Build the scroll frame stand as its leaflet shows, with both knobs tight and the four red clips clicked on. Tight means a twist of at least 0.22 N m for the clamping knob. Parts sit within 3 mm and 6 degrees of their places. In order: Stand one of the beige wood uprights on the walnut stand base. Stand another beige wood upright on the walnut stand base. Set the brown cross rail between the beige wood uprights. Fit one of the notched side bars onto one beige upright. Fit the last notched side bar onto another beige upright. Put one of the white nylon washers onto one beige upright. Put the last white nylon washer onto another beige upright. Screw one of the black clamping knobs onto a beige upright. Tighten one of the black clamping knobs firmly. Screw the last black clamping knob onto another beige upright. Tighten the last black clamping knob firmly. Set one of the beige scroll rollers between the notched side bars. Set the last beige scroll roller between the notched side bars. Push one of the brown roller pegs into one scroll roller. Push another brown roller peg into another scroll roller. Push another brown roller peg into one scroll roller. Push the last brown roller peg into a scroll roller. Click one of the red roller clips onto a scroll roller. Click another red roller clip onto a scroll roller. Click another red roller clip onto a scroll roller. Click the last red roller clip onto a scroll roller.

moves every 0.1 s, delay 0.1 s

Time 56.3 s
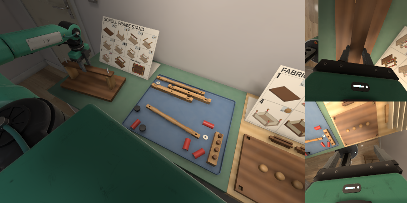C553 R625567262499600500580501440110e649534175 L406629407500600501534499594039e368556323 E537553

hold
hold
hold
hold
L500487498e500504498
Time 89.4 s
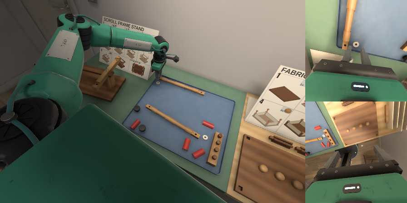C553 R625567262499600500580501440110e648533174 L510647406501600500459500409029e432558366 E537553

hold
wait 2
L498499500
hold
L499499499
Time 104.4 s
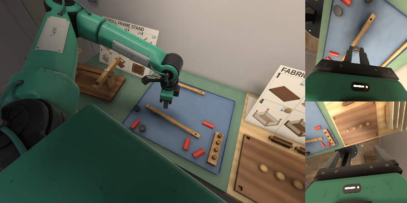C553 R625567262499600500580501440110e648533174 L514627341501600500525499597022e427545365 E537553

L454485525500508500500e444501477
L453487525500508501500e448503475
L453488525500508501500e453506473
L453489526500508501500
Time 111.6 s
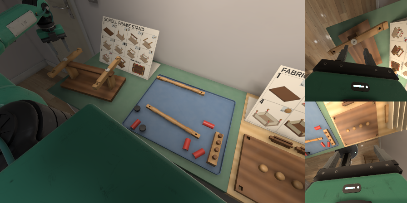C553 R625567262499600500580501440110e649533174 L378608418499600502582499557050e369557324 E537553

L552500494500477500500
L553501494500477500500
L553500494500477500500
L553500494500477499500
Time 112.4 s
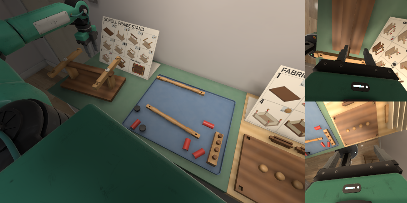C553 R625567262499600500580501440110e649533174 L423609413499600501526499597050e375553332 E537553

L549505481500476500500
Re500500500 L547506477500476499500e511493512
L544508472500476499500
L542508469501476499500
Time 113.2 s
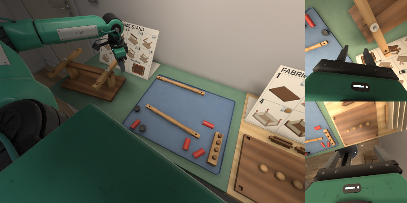C553 R625567262499600500580501440110e648533174 L462617390499600500455499589050e383550341 E537553

L528513457500476500500
L524514455500476499500e508497506
L520515454500476499500
L516515452500477499500
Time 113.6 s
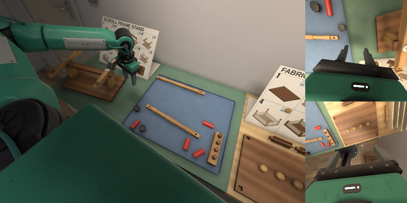C553 R625567262499600500580501440110e648533174 L474624371499600500426499568050e386550344 E537553

L514517451500477500500
L514516451500477500500
L514516451500477500500
L514516452500476499500e519501514
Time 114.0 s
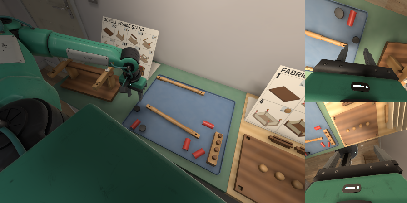C553 R625567262499600500580501440110e648533174 L480631351499600500408499539050e390551347 E537553

L514516452500477499500
L514516454500478500500
L511518461500480500500
L508519471500483500500
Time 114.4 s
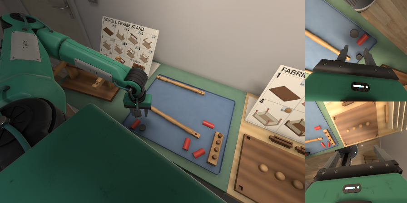C553 R625567262499600500580501440110e648533174 L486638331500600500400500506050e400552354 E537553

L504518483500488500500
L501516492500493500500
L499510497
L499503499
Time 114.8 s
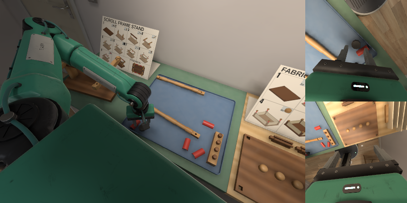C553 R625567262499600500580501440110e648533174 L488646324499600500400499490050e408557358 E537553

hold
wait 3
L499500500
L498500500
hold
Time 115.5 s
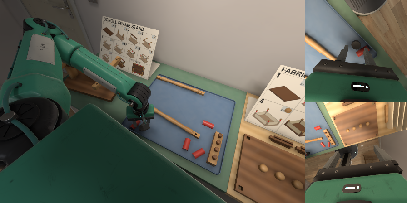C553 R625567262499600500580501440110e648533174 L488646324500600500400500490050e408558358 E537553

hold
hold
L500506500
L500513499500500499500e506504502
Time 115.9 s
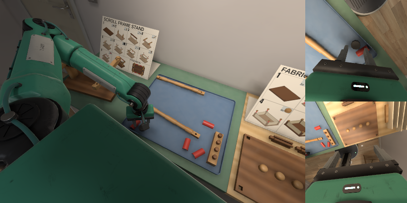C553 R625567262499600500580501440110e648533174 L487647324500600500400500490050e408558358 E537553

L500516499e507504503
L500515499
L500512499
L500508499
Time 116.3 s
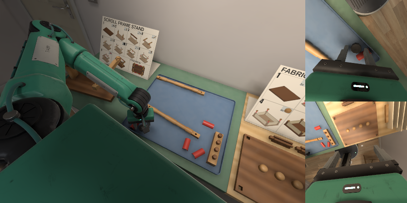C553 R625567262499600500580501440110e648533174 L488654324500600500400500490050e410560359 E537553

L500504499
hold
hold
L499499499500500500460
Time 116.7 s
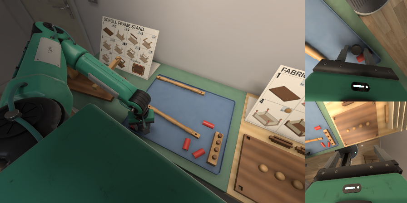C553 R625567262499600500580501440110e648533174 L488655324500600500400500490050e411561360 E537553

L499499499500500500460
L499499499500500500462
hold
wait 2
L500488500
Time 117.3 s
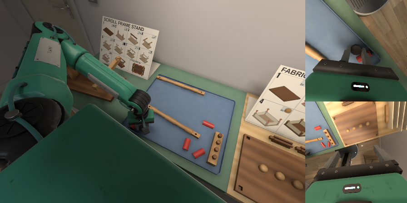C553 R625567262499600500580501440110e648533174 L488655324500600500400500490034e411561360 E537553

L500476500500498500500
L501465504500492500500
L503461511500487500500e490481496
L509464525500483500500
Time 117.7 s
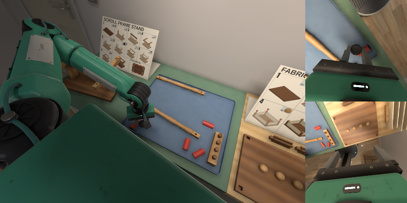C553 R625567262499600500580501440110e648533174 L488644326500600500402500482034e407558358 E537553

L514470539500481500500
L515474545500480500500
L515474546501480500500
L515474546501481500500e509487504
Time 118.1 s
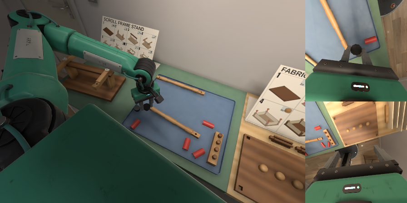C553 R625567262499600500580501440110e648533174 L494631343501600500411500455034e405551357 E537553

L514474546501481500500
L510473546501480500500
L504473546500479500500
L494474546500480500500
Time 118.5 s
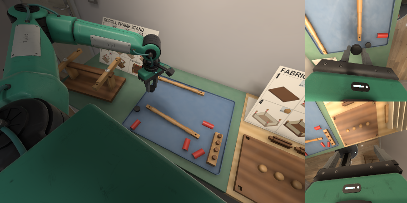C553 R625568262499600500580501440110e648533174 L499620363500600500428500431034e408548358 E537553

L484476545501480500500
L475477542501479500500
L467480537501479500500
L458484529501479500500
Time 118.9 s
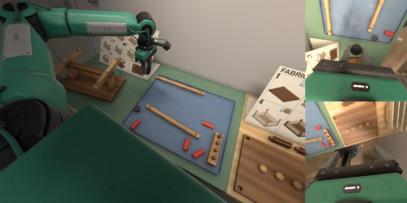C553 R625568262499600500580501440110e648533174 L492610382501600500453500412034e404546356 E537553

L451489521500479500500
L447493514500480500500
L446496509500480501500
L446497507500481501500
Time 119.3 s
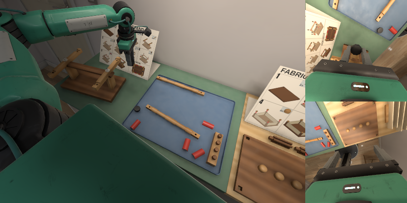C553 R625568262499600500580501440110e648533174 L471606391501600500482501402034e390548347 E537553

L447498507500481501500
L453502506501483501500
L462506505500485501500
L478511502500489500500
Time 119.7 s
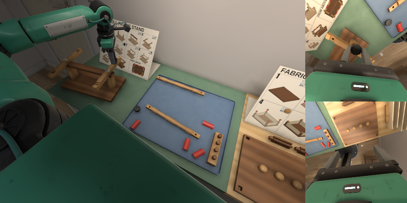C553 R625568262499600500580501440110e649533174 L449607395500600501509501400034e378552336 E537553

L491514500500494500500
L497510499
hold
hold
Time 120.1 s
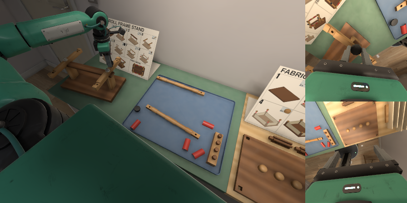C553 R625568262499600500580501440110e649533174 L445612395500600500518500402034e376553333 E537553

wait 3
L501498499
L501498498
hold
hold
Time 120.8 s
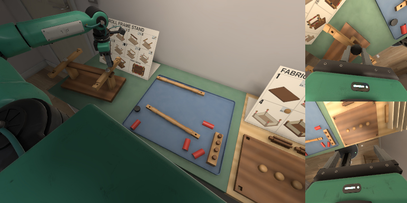C553 R625568262499600500580501440110e649533174 L445612395500600500517500402034e376553333 E537553

L500499499
L499499499
L494501498
L489502497
L488502497501499500500
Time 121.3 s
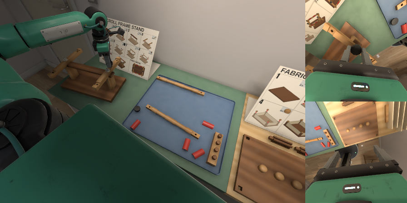C553 R625568262499600500580501440110e648533174 L444612395500600500517500402034e375554332 E537553

L489502497
L493502498500500500500
L496503498
L498503499
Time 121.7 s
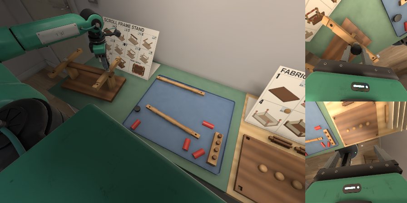C553 R625568262499600500580501440110e649533174 L440614395500600501518501402034e373554329 E537553

L499503499
L500503499
L500503498
L500503499
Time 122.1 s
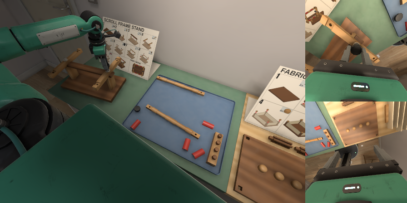C553 R625568262499600500580501440110e649533174 L439615395500600501518501402034e373554329 E537553

hold
hold
hold
L500499499501514500500
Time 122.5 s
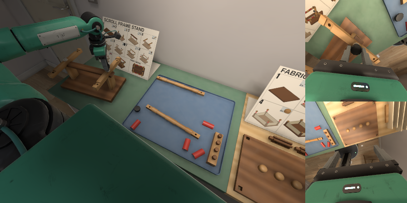C553 R625568262499600500580501440110e649533174 L439616394500600500518500402034e373554329 E537553

L500499499501530500500
L500500499501544500500
L500501499501553500500
L500501499501556500500
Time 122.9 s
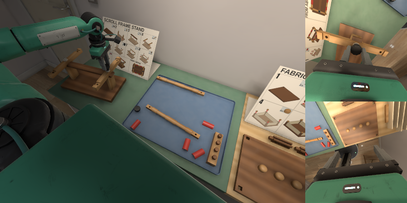C553 R625568262499600500580501440110e649533174 L439616394500600501468501405034e373554329 E537553

L500502499500557500500
L500502499500558499500
L500502499500558499500
L500502499500558499500
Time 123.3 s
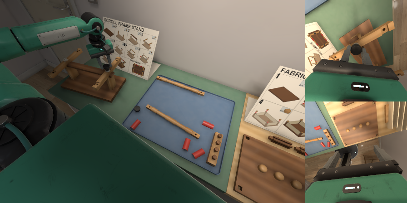C553 R625568262499600500580501440110e649533174 L439616395500600501407500463034e373554329 E537553

L501502499500557499500
L501502498500557499500
L500502498500558499500
L500502498500558499500
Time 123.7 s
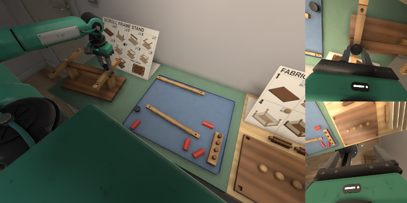C553 R625568262499600500580501440110e649533174 L440616395500600501411500546034e373554329 E537553

L500502498499557499500
L500502498499557500500
L500502498499558500500
L500502498499558500500
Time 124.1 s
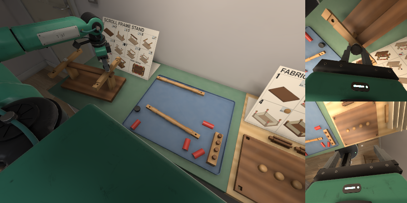C553 R625568262499600500580501440110e649533174 L440616395501600501478499598034e373554329 E537553

L500502498499557500500
L499502498499557500500
L499502498499558500500
L499502499499558501500
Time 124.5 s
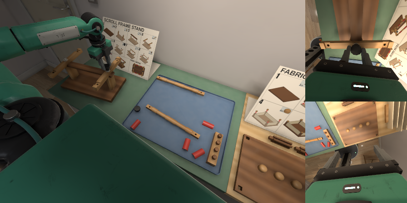C553 R625568262499600500580501440110e649533174 L440616395501600500560499580034e373553329 E537553

L499502499500558501500
L499502499500557501500
L499502499500557501500
L499502499500558501500e502502503
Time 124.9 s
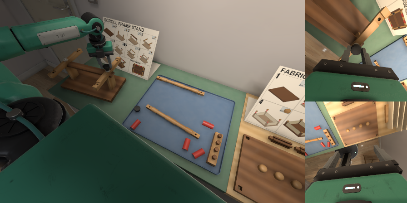C553 R625568262499600500580501440110e649533174 L440616395500600501600500506034e373553330 E537553

L499502499500554501500
L499502499500533501500
L499502499500512500500
hold
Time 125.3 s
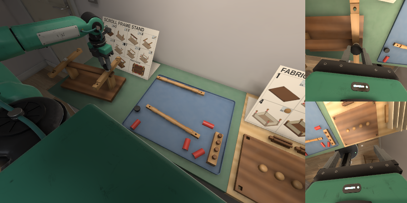C553 R625568262499600500580501440110e649533174 L440616394500600501585500447034e373553329 E537553

hold
L500499499
hold
hold
hold
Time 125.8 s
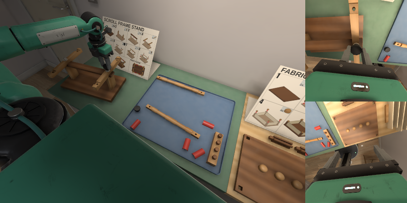C553 R625567262499600500580501440110e649533174 L440616394500600500584500446034e373553329 E537553

L499499499500500500512
hold
L500499499
hold
L500499499500498500500
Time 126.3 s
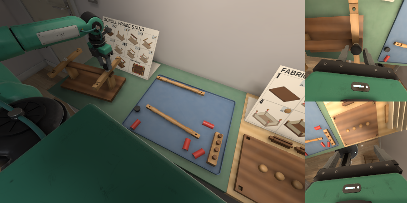C553 R625567262499600500580501440110e649533174 L439616394500600500584500446046e373553329 E537553

L500500499500480501500
L500501499500458501500
L500501499500446500500
L500500499501443500500
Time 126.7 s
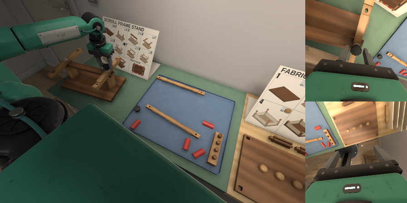C553 R625567262499600500580501440110e649533174 L439617394499600500599501485046e373553330 E537553

L500499499501443500500
L500499499500443500500
L500499499500443500500
L500499499500443500500
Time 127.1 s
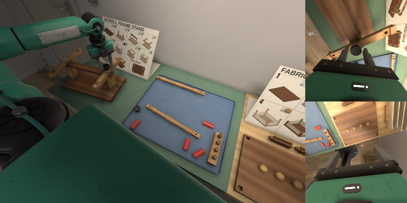C553 R625567262499600500580501440110e649533174 L439617394500600499576501565046e373553330 E537553

L500499499501443500500
L500499498501443500500
L500499498500443500500
L500498499500442500500
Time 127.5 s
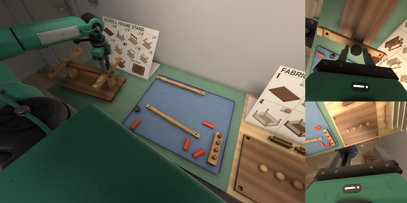C553 R625567262499600500580501440110e649533174 L440617394501600500500500600046e373553329 E537553

L500499499501443500500
L500499499501443500500
L500499499500443500500
L500499499500443500500
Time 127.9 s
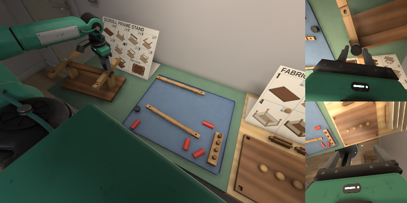C553 R625567262499600500580501440110e649533174 L440617394501600500424501565046e373552329 E537553

L500499499500443500500
L500499499500443500500
L500499499501443500500
L500499499501443500500
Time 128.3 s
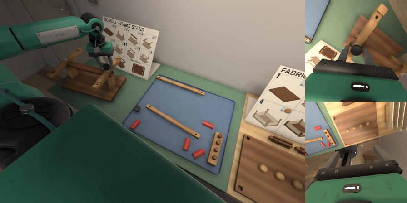C553 R625567262499600500580501440110e649533174 L440617395501600501401501485046e373552329 E537553

L499498499500443500500
L499498499500442500500
L500499499500442500500
L500499498500443500500
